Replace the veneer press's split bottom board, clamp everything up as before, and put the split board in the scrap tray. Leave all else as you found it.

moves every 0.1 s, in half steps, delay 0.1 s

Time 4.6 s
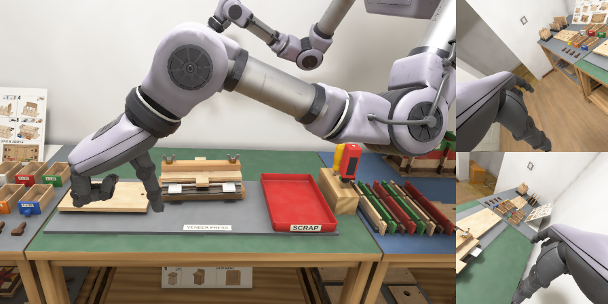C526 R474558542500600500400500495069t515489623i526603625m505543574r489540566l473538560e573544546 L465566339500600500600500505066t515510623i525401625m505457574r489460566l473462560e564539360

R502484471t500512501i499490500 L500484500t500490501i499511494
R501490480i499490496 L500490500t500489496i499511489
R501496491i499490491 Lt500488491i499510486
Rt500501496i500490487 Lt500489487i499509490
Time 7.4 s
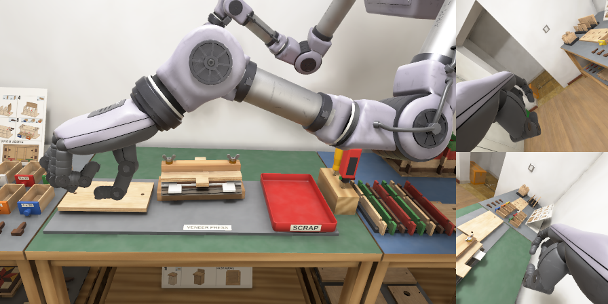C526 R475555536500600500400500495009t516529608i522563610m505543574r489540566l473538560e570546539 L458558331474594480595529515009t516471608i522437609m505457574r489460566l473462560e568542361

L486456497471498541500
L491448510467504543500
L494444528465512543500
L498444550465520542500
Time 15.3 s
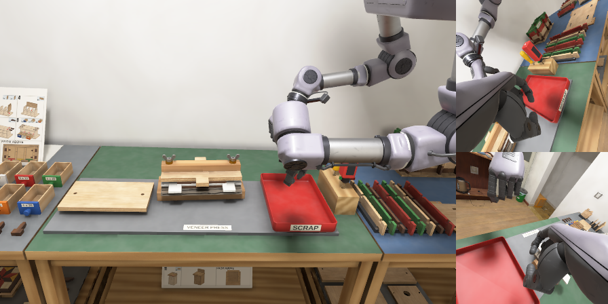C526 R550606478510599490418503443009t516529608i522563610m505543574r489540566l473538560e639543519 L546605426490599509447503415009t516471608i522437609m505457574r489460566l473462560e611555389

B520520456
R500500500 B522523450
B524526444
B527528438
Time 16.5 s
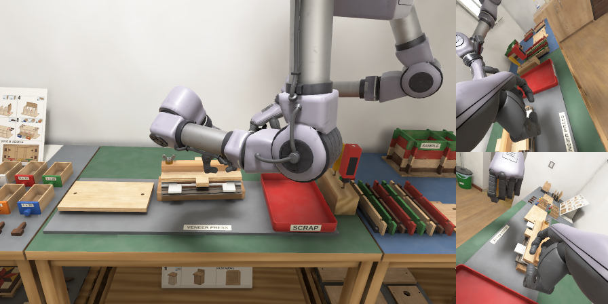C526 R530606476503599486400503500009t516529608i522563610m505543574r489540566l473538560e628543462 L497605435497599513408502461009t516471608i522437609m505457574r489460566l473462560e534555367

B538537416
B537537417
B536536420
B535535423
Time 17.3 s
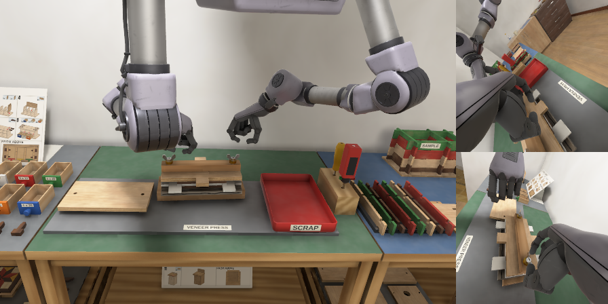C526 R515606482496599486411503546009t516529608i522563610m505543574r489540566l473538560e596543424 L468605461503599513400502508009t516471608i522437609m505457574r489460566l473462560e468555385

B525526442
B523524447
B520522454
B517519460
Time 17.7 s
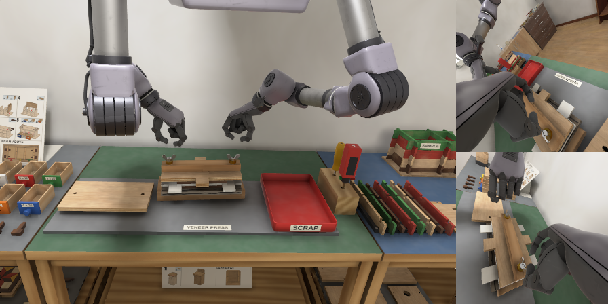C526 R511606486494599487420503561009t516529608i522563610m505543574r489540566l473538560e580543415 L461605474506599512403502525009t516471608i522437609m505457574r489460566l473462560e447555399

B514516466
B511512474
B509509481
B506506488
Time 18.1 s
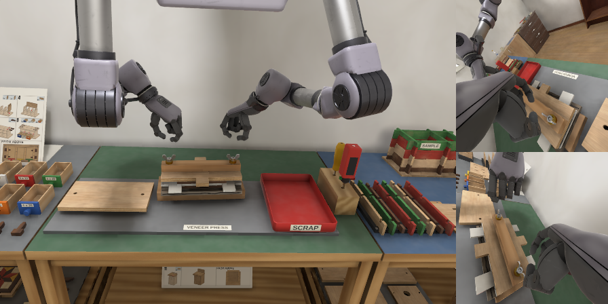C526 R509606489493599488427503568009t516529608i522563610m505543574r489540566l473538560e569543411 L458605481507599512406503534009t516471608i522437609m505457574r489460566l473462560e436555409

hold
hold
hold
hold
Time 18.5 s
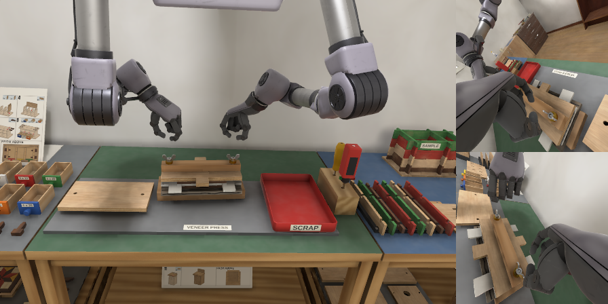C526 R509606489493599488428503569009t516529608i522563610m505543574r489540566l473538560e567543410 L457605482507599512407503535009t516471608i522437609m505457574r489460566l473462560e433555411

hold
R500510500 L500510500
R500522500 L500522500
R499538498500502500500 L501538502500502500500
R501548497 L501548502
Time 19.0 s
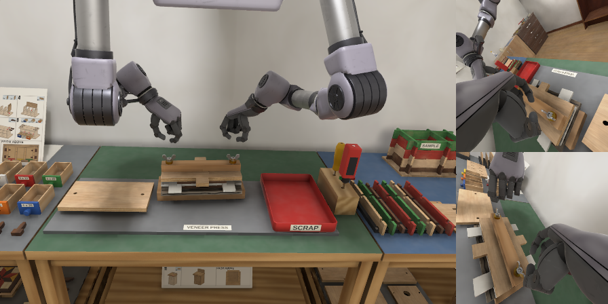C526 R509607489493599488427503569009t516529608i522563610m505543574r489540566l473538560e566543410 L457607482507599512407503535009t516471608i522437609m505457574r489460566l473462560e433555411

R501542497500502500500 L500542500
R502528499 L500528500
R500514500 L499512503
L501504502
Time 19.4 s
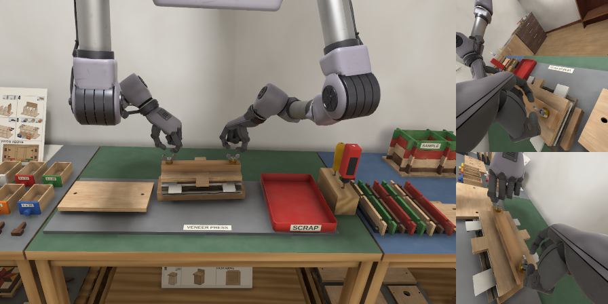C526 R509616489492599488428503570009t516529608i522563610m505543574r489540566l473538560e564544411 L457616482507599512407503536009t516471608i522437609m505457574r489460566l473462560e434555413

L500500500
hold
R500500500 L500502500
R500510500 L499512498500502500500
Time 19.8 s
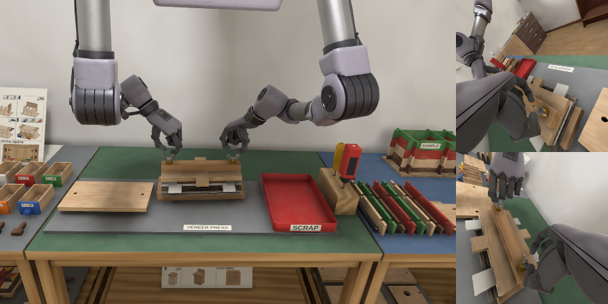C526 R509617489493599488428503570009t516529608i522563610m505543574r489540566l473538560e563544411 L457617483507599512407503536009t516471608i522437609m505457574r489460566l473462560e434555413

R502522499 L501522497
R502526499 L500526500
R500524500 L500524500
R498514501502496499500 L500514500500496500500
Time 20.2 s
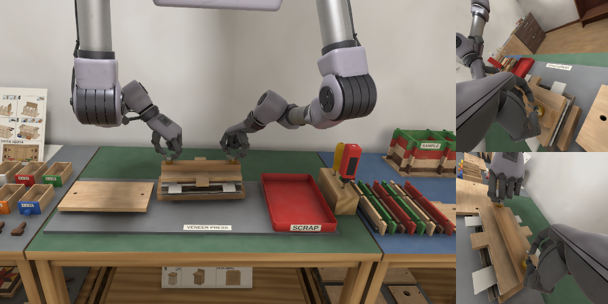C526 R509621489492599488428503570009t516529608i522563610m505543574r489540566l473538560e563545411 L457621483507599512407503537009t516471608i522437609m505457574r489460566l473462560e434555414

R500504500502490499500 L500504500498490501500
R500500500504482499500 L500500500496480501500
R500500500506474498500 L500500500496472501500
R497500499506468498500 L499500498494468502500
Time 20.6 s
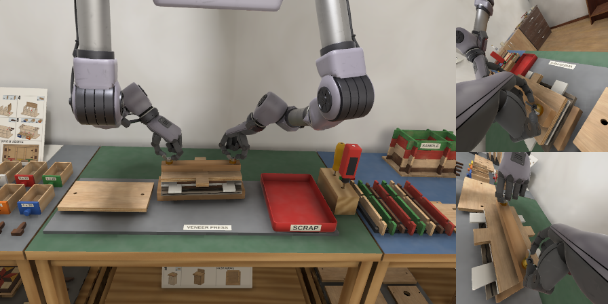C526 R509623489494599490422502562009t516529608i522563610m505543574r489540566l473538560e562545413 L457622483506599511404503527010t515471608i522437609m505457574r489460566l473462560e434555413

R498500501506464498500 L499500498493466503500
R498500501507464497500 L499500498493464503500t501499500
R499500498507462497500i500500499 L499500498494462502500
R499500498506462500500t496502500 L497500499494462500500
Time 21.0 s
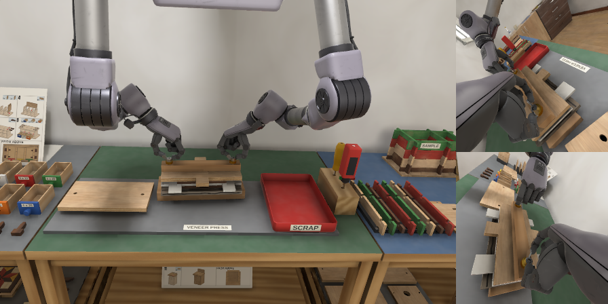C526 R509622489498600494408501540011t519528609i522564610m505543574r489540566l473538560e562547416 L457622483501600506400501501010t512472609i522436609m505457574r489460566l473462560e433554409

R499502496506462500500 L498500501494462500500t505498500
R499500496506462500500 L498500501494462500500t507498500
R497500497506462500500t494502499i500498499 L498500501494462500500
R497500499507462502500t496502499 L498500501493462498500t508498499
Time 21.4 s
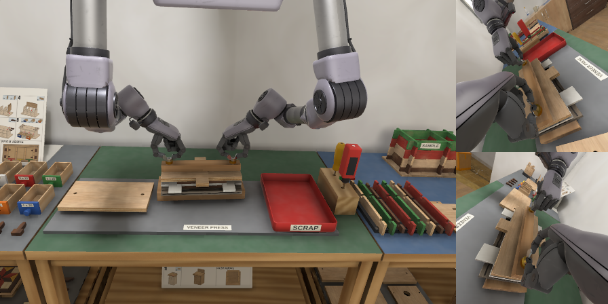C526 R509622489500600499401500513011t518529609i522565610m505543574r489540566l473538560e562549420 L457622482500600501403501474010t512471609i522436609m505457574r489460566l473462560e434553404

R497500499507462502500t499505498i500496498m500500498r500501498l500500498 L497502499493462498500t507498499
R498500501507464502500t500506498i499495498m500500497r500500497 L499502498493462498500
R498500501507464502500t501506498m500500497r500500497l500500497 L501500497493464498500
R498500501505466502500m500500497r500500497 L500500496495466498500
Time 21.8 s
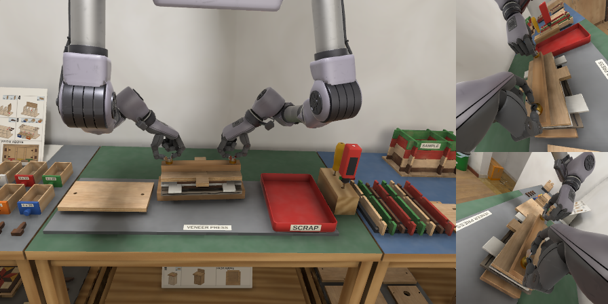C526 R509623489498600504401499489008t517529608i522562608m505544572r489540565l473538558e561550424 L456623483502600497413500451009t518471609i522436609m505457574r489460566l473462560e434552400

R498500501505470502500t501504499i500499500m500500497r500500497l500500498 L499500496495470498500t501499499
R498500501503478503500t500502499i500501501m500500497r500500497l500500498 L501500497495478498500t500499499
R500500500503488501500t500501500 L501500497497488499500t500501499i500498500
R503498501501502497500t500501500i500500499m500500501r500500501l500500501 L497500497502502499500t500505500i501494500
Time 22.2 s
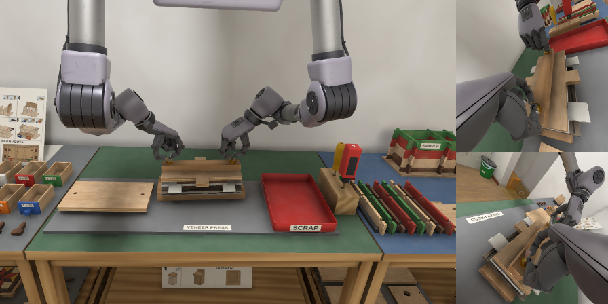C526 R508622489495600507406498466006t517531608i522561608m505544568r489540560l473538555e560552428 L456623482505600493426499433009t518471608i522437609m505457574r489460566l473462560e435550397

R507498502498512494500t500499500i500499499m500500502r500500502 L494500496504514500500t500509500i501491500
R511500502497518497500i500500499 L490500497504520500500t499513500i501490500
R513500501497518499500t500498500 L491498499503522501500t498511502i501489503
R516494498497518497500t500498500i500500499 L491494499503520501500t498510506i501491506
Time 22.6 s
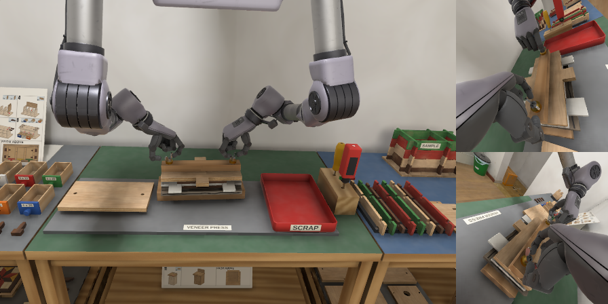C526 R509622489498600507404499473007t517531608i522562609m505544570r489540562l473538556e562551427 L455623482504600495421500439022t517479608i523428609m505457574r489460566l473462560e433551397

R518490497495518498500t500496500i500501499 L491488499503520503500t499511512i501489512
R518486495496518500500t499493500i500504499m500500501r500500501l500500501 L489486498503520503500t499512514i501490513
R516486496496518500500t499491501i501508499m500500503r500500503l500500502 L489486500503520501500t499510510i500494509
R513490495496518500500t499490502i501511500m500500503l500500502 L492490501503520501500i500495504
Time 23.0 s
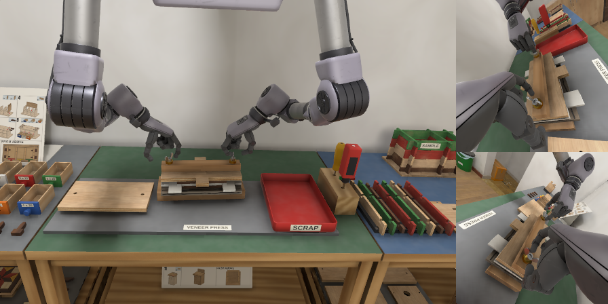C526 R513620489499600504401500486013t517527608i523567609m505544570r489540562l473538557e565550425 L452620482502600497412500452044t515493620i524413622m505457574r489460566l473462560e430551398

R510494498496518501500t499487506i501512506m500500503l500500502 L491494504503520501500
R509498496496518501500t499487510i501511510r500500501 L493498503503520501500i500498500
R507500497497518499500t499487513i501510514r500500501 L493500505503520501500
R506500493t500490510i501509511 L492500507503512501500
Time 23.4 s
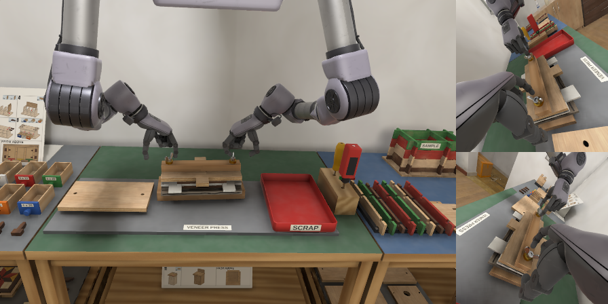C526 R515619488500600500400500502038t515510616i524583617m505543574r489540565l473538559e569548422 L450619482500600499405500467051t515499625i525409626m505457574r489460566l473462560e427552401

R509500490500504500500i500504506 L491500510
R516500485i500503502 L487500511
R523500487 L480500514
R528500494t499498500 L469500510
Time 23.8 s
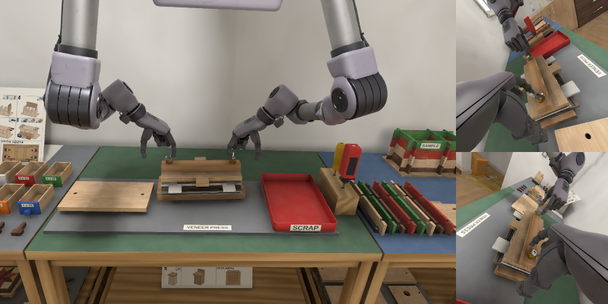C526 R517619486500600500400500505049t515503624i524590625m505543574r489540566l473538559e572546420 L449619484500600500404500471052t515499625i525407625m505457574r489460566l473462560e426552404

R532500500 L464500501
R530500512i500496500 L468500489i499505501
R524500523 L474500478i499506501
R510500532i499494501 L487500466i499507501
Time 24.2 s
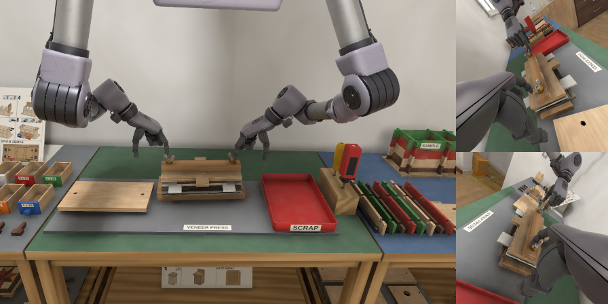C526 R524619486500600500400500505053t515501624i525595625m505543574r489540566l473538559e578544421 L442619484500600500404500471053t515499625i525404625m505457574r489460566l473462560e420552404

R499500535i499494501 L501500463i499506501
R489500532 L512500470i499505501
R482500524i500498500 L517502478i500502500
R482500515 L516500485
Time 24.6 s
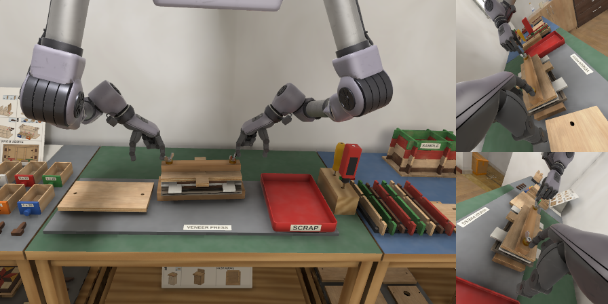C526 R524619493500600500400500505050t515501624i524587626m505543574r489540566l473538559e578546426 L442619477500600500404500470049t515499625i524413627m505457574r489460566l473462560e418549398

R488500507i500502500 L512500491i500497499
Ri500504500 Li500495499
Ri500505500 Li500494499
Ri500506499 Li500493500
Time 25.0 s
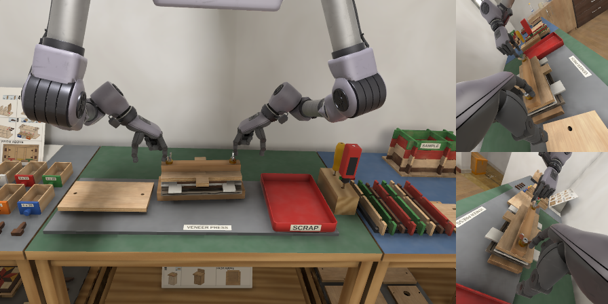C526 R522619494500600500400500505049t515501624i524587626m505543574r489540566l473538559e575547428 L444619476500600500404500471049t515499625i524414626m505457574r489460566l473462560e420549396

Li501493500
Ri501506499 Li501493500
Li500494499
Ri500506499 Li500494499
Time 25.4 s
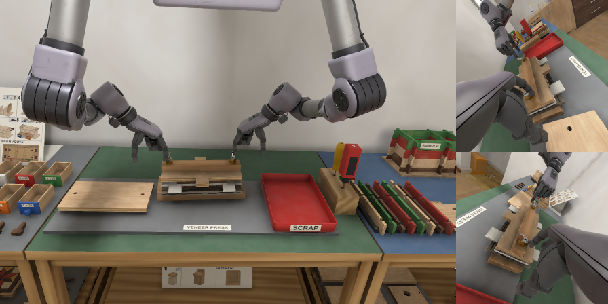C526 R522619494500600500400500505051t515501624i524590626m505543574r489540566l473538559e575547428 L444619475500600500404500471051t515499625i524410626m505457574r489460566l473462560e420549396

R499498503
R493498503 L507500502
R486500503i500505500 L515500501
R481500501 L522500500
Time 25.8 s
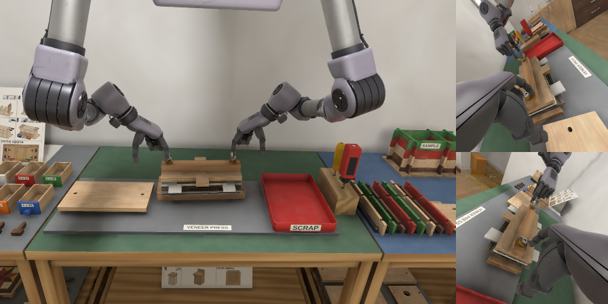C526 R521619495500600500400500505052t515501624i525591625m505543574r489540566l473538559e575547428 L445619475500600500404500471052t515499625i525408626m505457574r489460566l473462560e421549396

R478500498 L525498503
R476500488 L526498511
R478500476i500501499 L522500524i500498499
R490500468 L512500532
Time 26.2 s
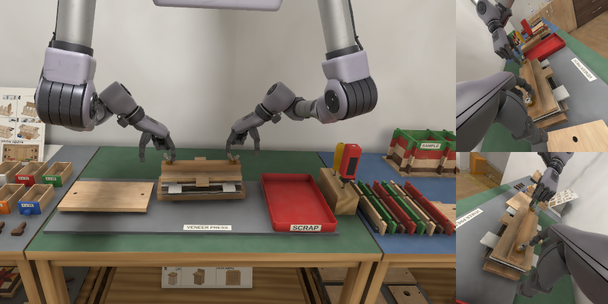C526 R516619493500600500400500505053t515501624i525594626m505543574r489540566l473538559e570549427 L450619477500600500404500471052t515499625i525407626m505457574r489460566l473462560e426550397

R503500463i500499500 L500500534
R517500466 L486500531i500499500
R526500473 L474498527
R534500487i500497500 L465498516
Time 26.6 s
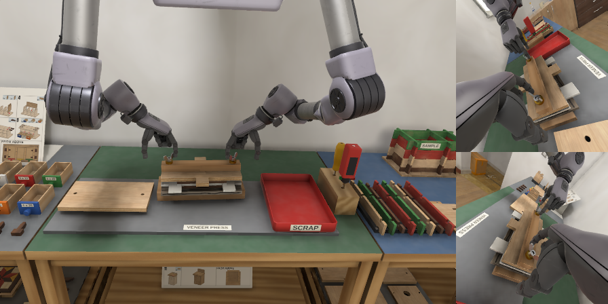C526 R517619486500600500400500505054t515501624i525595625m505543574r489540566l473538559e571546420 L449619484500600500404500471053t515499625i525405625m505457574r489460566l473462560e427552403

R536500499i499495501 L463500504i500503501
R533500513 L466500490
R525500525i499494501 L470500479i499507501
R510500532 L486500469i499509501
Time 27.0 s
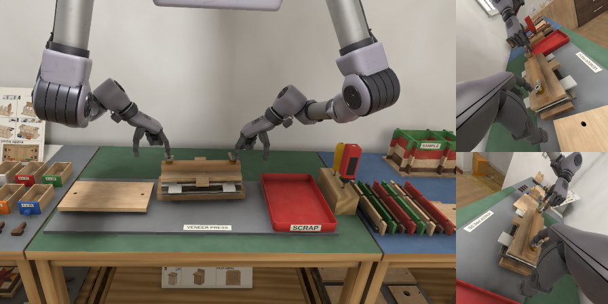C526 R524619487500600500400500505053t515501624i525595625m505543574r489540566l473538559e578543421 L442618484500600500404500471054t515499625i525402625m505457574r489460566l473462560e420552404

R497500537i499494500 L498502462i499509501
R486498536 L514502464
R473498530i500498500 L527502470
R465500516i500501500 L534500483
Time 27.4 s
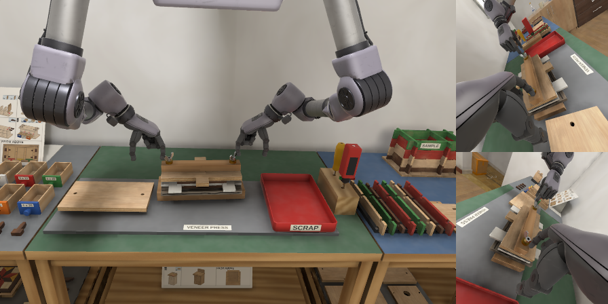C526 R523619494500600500400500505049t515501624i524587626m505543574r489540566l473538559e578546427 L442619477500600500404500470049t515499625i524413626m505457574r489460566l473462560e418549398

R462500502i500503500 L538500494i500498500
R467500487i500505500 L533500509i500496500
R475500475i500506500 L528500521i500495500
R488500468i501507499 L514498531i500494500
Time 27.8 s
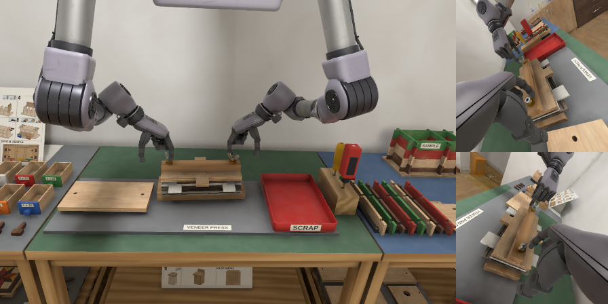C526 R516619493500600500400500505049t515501624i524587626m505543574r489540566l473538559e571549426 L450619477500600500404500471049t515499625i524414626m505457574r489460566l473462560e425550397

R501500465 L500498534i500494499
R515500466i500505499 L487498533i500494499
R528500472 L475500529
R535500484 L467500519
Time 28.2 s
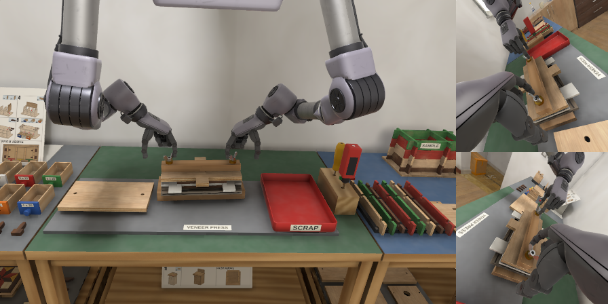C526 R517618487500600500400500505053t515501624i525594625m505543574r489540566l473538559e571546420 L450618483500600500404500471052t515499625i525408626m505457574r489460566l473462560e427552403

R537500496i500498501 L462500506
R532500511i499496501 L464500490i500503500
R525500525i499494501 L470500479i499505501
R511500534i499492501 L484500470i499507501
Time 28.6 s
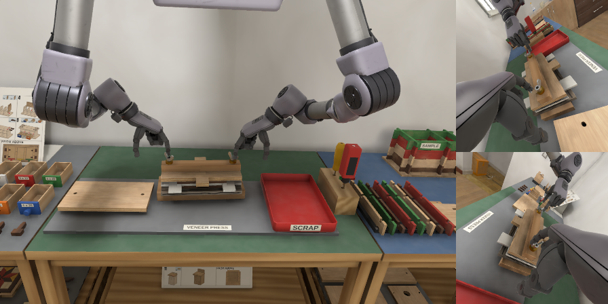C526 R524618486500600500400500505055t515501624i525598625m505543574r489540566l473538559e578543420 L442618484500600500404500471055t515499625i525402625m505457574r489460566l473462560e420552404

R497500537i499491501 L496500463i499508501
R483500534i499493501 L512500465i499508501
R472498528 L524502469
R466498517 L533500481
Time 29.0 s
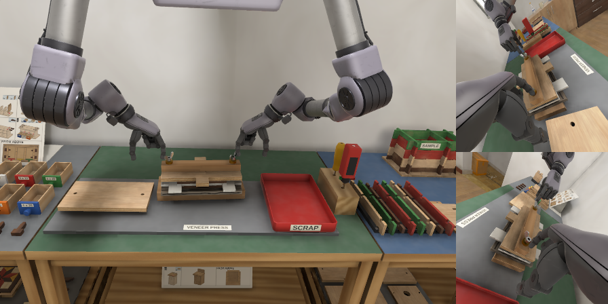C526 R523618493500600500400500505049t515501624i524587626m505543574r489540566l473538559e578546426 L442618477500600500405500470050t515499625i524412626m505457574r489460566l473462560e418549398

R461498504i500503500 L538500492i500499500
R467500491i500505500 L533500509i500496500
R474500478i501507499 L528500521i500495499
R489500466i501507499 L517500532i500494499
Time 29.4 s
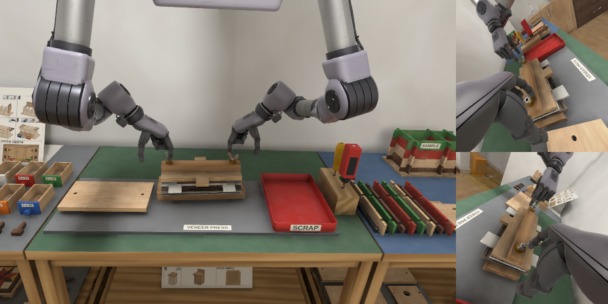C526 R517618494500600500400500505049t515501624i524585626m505543574r489540566l473538559e571549427 L449618476500600500404500471049t515499625i524414626m505457574r489460566l473462560e425550396

R501500463i501506499 L502500533i500494499
R515500466i500505499 L490498534i500494499
R528500472i500503500 L476498531
R535500484 L467498519i500497500
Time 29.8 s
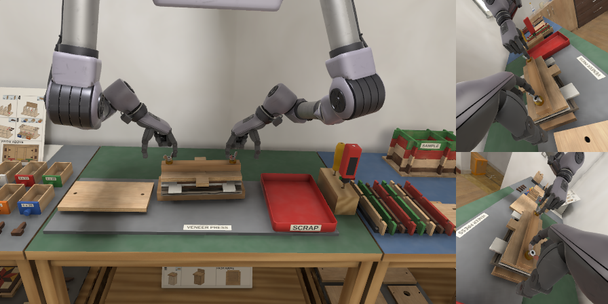C526 R517618486500600500400500505053t515501624i525595625m505543574r489540566l473538559e571546420 L449618483500600500404500471052t515499625i525407625m505457574r489460566l473462560e427552403

R537500496i500498500 L461498509
R532500511i499495500 L463500493i500503501
R525500525i499493501 L471500481i499506501
R511500534i499492501 L481500469i499508501
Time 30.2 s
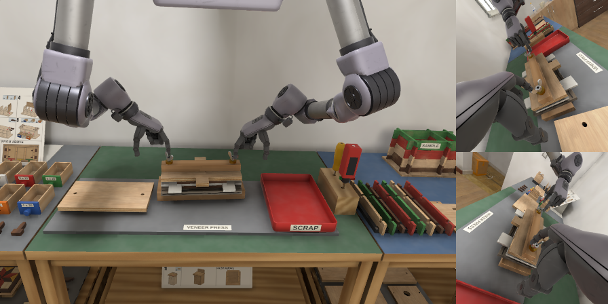C526 R524618486500600500400500505055t515501624i525597625m505543574r489540566l473538559e578543420 L443618485500600500404500471055t515499625i525402625m505457574r489460566l473462560e420552405

R500500539 L494502464i499509501
R483500534i499494501 L510502464i499508501
R473498530 L524502467
R464498518 L533500479
